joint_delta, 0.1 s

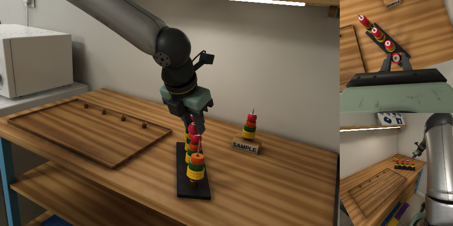R joints 51 37 -18 82 45 50 103, 423 -547 177, 49 -11 -87, -22 -98 0, 27. Torso joints 534. Base. Camera -179 -795 454, 82 44 -36, 49 -86 8

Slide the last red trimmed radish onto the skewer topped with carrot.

R512519500469502512499473 B500500500
